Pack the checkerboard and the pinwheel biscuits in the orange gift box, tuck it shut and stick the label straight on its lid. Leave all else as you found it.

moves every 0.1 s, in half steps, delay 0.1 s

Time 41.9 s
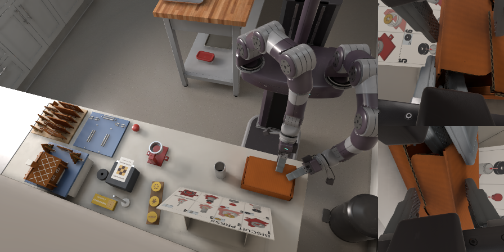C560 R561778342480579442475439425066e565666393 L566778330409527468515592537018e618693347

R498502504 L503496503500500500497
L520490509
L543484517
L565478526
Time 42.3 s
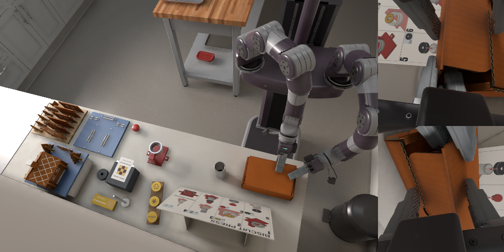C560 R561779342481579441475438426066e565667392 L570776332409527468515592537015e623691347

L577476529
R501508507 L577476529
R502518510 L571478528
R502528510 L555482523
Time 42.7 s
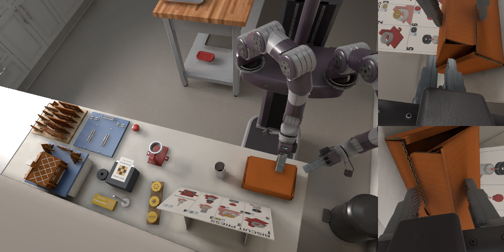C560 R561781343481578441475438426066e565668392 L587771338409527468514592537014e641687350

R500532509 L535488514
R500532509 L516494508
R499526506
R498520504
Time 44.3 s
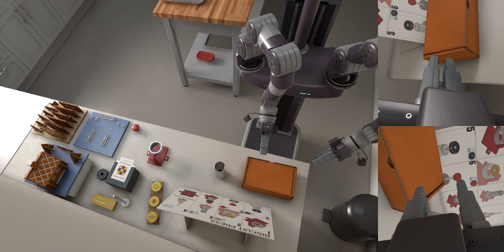C560 R538761354484546412486411456035e550667395 L590762340422558478530567568010e635659359

R408438528466492506495 L497474507528494482500
R422446526469496505500 L497474507529496480500
R442460522476498504500 L497474507529496480497
R468476512486498502500 L497474507528494482500
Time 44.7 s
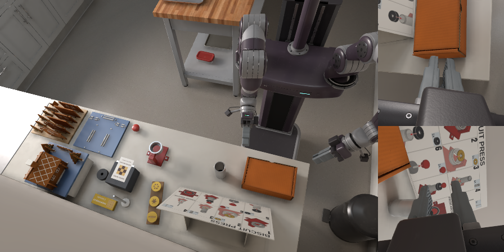C560 R522750359486526404491404475030e526669397 L590756342432572489536546581006e629647366

L497474505528494482500
L499472506528494482500
L499472506528492482495
R499498502 L497472507528492482500
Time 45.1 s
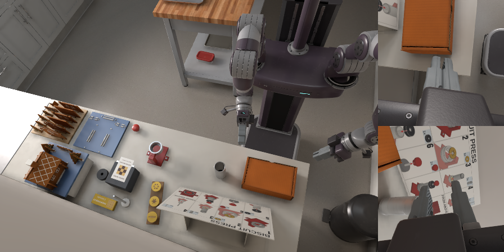C560 R521749359487524404491403477030e524670398 L590751343443582503537522590000e624640371

L497474507528494482500
L498478508525496485500
L501484507518496489500
L500490504
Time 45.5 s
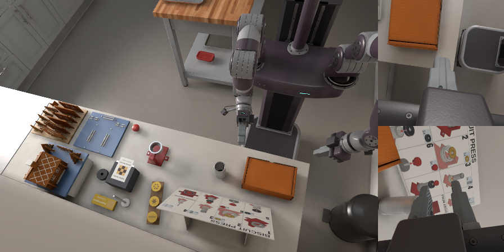C560 R521749359487524404491403477030e523670398 L589747344452586515535503593000e622638373

L501496503503498499500
hold
hold
hold
B501495500
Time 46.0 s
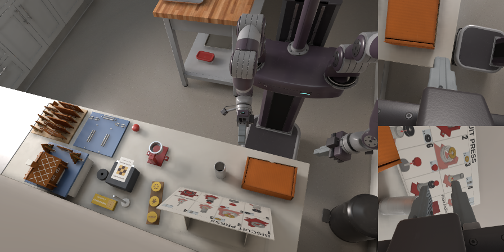C560 R521749359487524404491403477030e523670398 L590746344453587517534500594000e621638374

B502485500
B503474500
B504464500
B506455500
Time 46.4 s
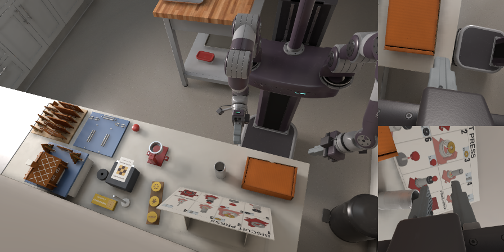C560 R514749361487524404492403477030e517670399 L583746345453586517534500594000e615638375

B507448500
B507443500
B508437500
B508434500
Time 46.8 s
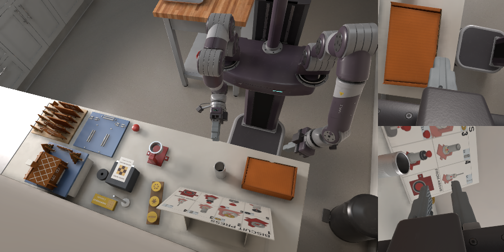C560 R487749367487524404492403477030e489670406 L555746352453587517534500594000e587638382

L496498505 B508434500
B508435500
B508437500
B507441500
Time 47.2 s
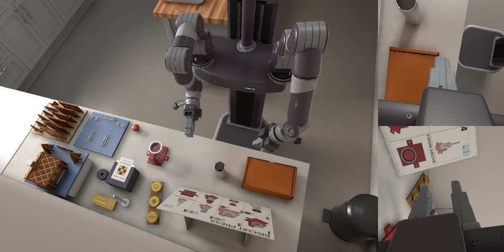C560 R461749373487524404491403477030e468670411 L530746358453587517534500594000e566638387

B507447500
B506456500
B505464500
B503474500
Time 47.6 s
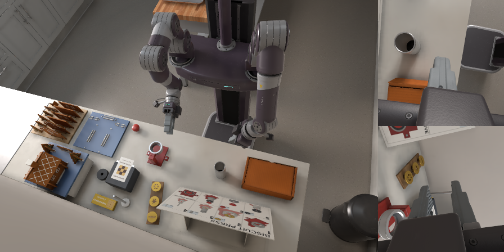C560 R438749379487524404491403477030e441670417 L506746363453587517534500594000e539638393

B502483500
hold
hold
hold
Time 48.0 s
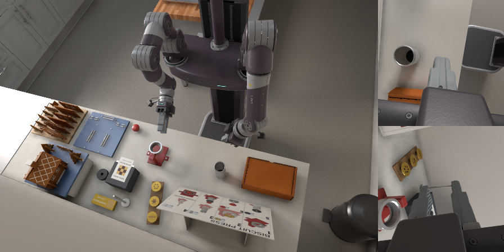C560 R434749380487524404491403478030e437670418 L502746364453587517534500594000e535638394

hold
hold
hold
hold
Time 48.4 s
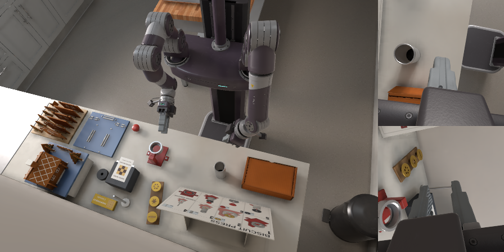C560 R434749380487524404491403477030e437670418 L503746364453587517534500594000e535638394

hold
hold
R479506502
R455516501501498498500
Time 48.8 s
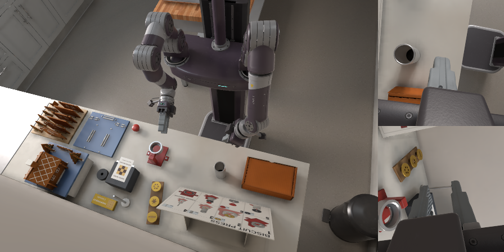C560 R433749379487524404492403477030e435670418 L503746364453587517534500594000e535638394

R431526501503498497500
R415532503503498497500
R411534503503496499500
R411532501503496499500
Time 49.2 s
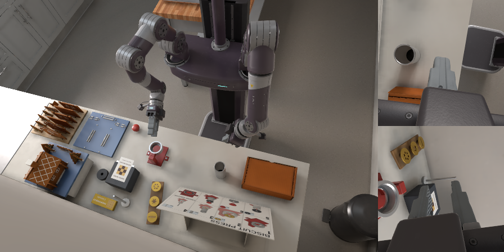C560 R416756379489525404491403476030e414674426 L503746364453587517534500594000e535638394

R413532502503498497500
R413532502503498497500
R413532502505498498500
R416532501505498498500
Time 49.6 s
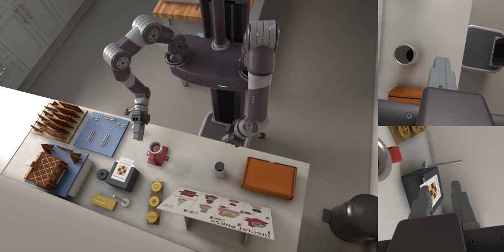C560 R396764379492528404490404473030e399679435 L503746364453587517534500594000e535638394

R429526500503498499500
R448518503
R475508502502500501500
R495500502
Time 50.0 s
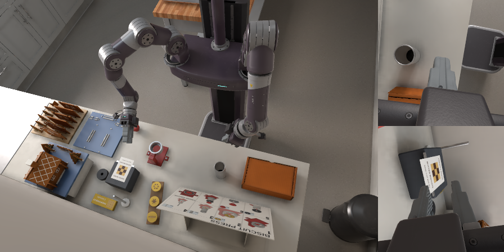C560 R384769379494529405490405471030e393683439 L503746364453587517534500594000e535638394

hold
hold
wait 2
R503498499
hold
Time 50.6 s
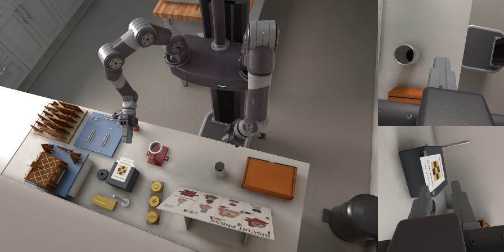C560 R384768379493530405490405471030e393683439 L503746364453587517534500594000e535638394

hold
hold
R498512490495500502500
R493530477489500504500
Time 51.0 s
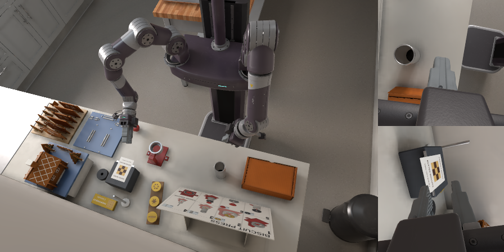C560 R384769378493529405490405472030e394683438 L503746364453587517534500594000e535638394

R488544464484502506500
R487548457482502505500
R491536456488502503500
R496518461495502502500
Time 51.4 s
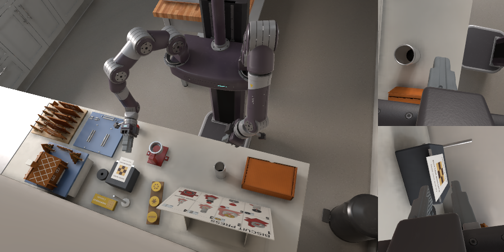C560 R381778369492518402493402482030e393698433 L503746364453587517534500594000e535638394

R499506464499500502500
R501502470
R501498483
R500498496
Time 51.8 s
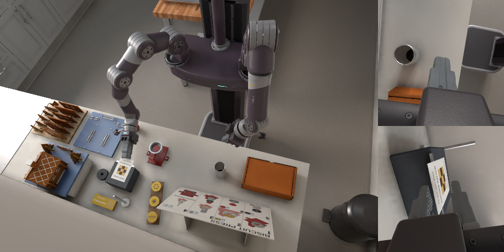C560 R381780362492517402494402484030e396703428 L503746364453587517534500594000e535638394

hold
R502498501500500500470
hold
hold
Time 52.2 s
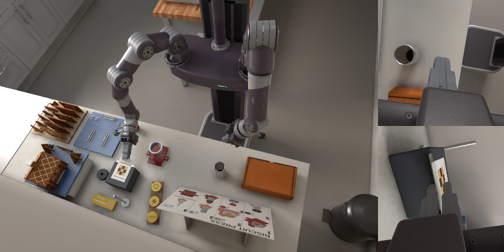C560 R381780362492517402494402483000e396703428 L503746364453587517534500594000e535638394

hold
hold
hold
R502482501
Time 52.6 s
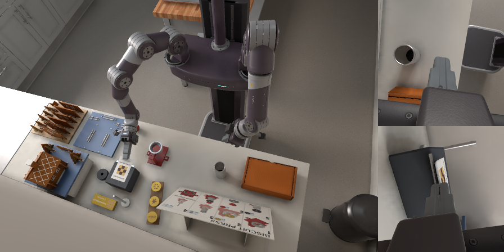C560 R381780362492517402494402483000e396703428 L503746364453587517534500594000e535638394

R500464500
R502448501
R509436504
R533434509
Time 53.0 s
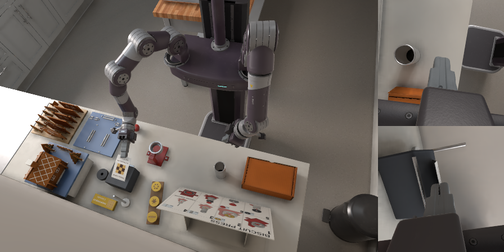C560 R381770362491517402494402483000e397693429 L503746364453587517534500594000e535638394

R559444516500502500500
R578456523502502501500
R591466527503502499500
R596470531503502499500e548464478 Le500500500
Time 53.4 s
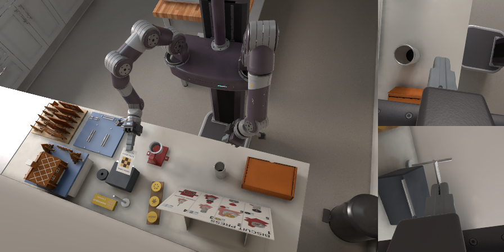C560 R397760366490519402493402482000e405681427 L503746364453587517534500594000e535638394

R596470531
R596472531502500501500
R596472531503502499500
R596472531503502499500
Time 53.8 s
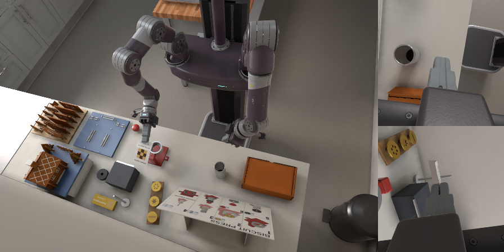C560 R417754373488522403492402479000e419674422 L503746364453587517534500594000e535638394

R594472530502502501500
R579476525502500501500
R560480519
R533490511500500500500
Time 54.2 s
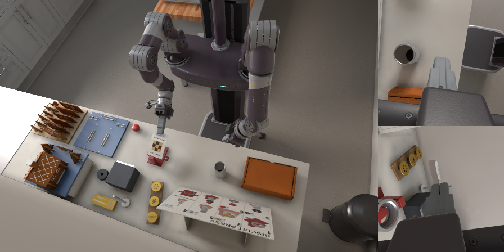C560 R433749378487524404492403477000e433670419 L503746364453587517534500594000e535638394

hold
hold
hold
hold
